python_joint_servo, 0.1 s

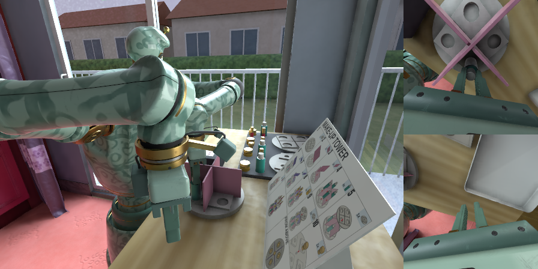R joints 146 58 -124 89 -108 115 -56, 532 -399 212, 0 0 -100, 68 -73 0, 17. L joints 112 -6 -93 93 130 -103 -8, 405 -108 96, 0 0 -100, 67 -74 0, 20. Torso joints 203. Base. Camera 702 -601 469, -44 82 -37, 88 47 -4
right.servo_j([2.549, 1.018, -2.158, 1.551, -1.879, 1.999, -0.975])
right.gripper.move(0.017)
left.servo_j([1.963, -0.102, -1.632, 1.618, 2.262, -1.795, -0.132])
left.gripper.move(0.020)
torso.move(0.203)
base.move(0.000, 0.000, 0.000)

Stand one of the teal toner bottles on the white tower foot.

left.servo_j([1.961, -0.100, -1.631, 1.619, 2.262, -1.797, -0.141])
left.gripper.move(0.017)
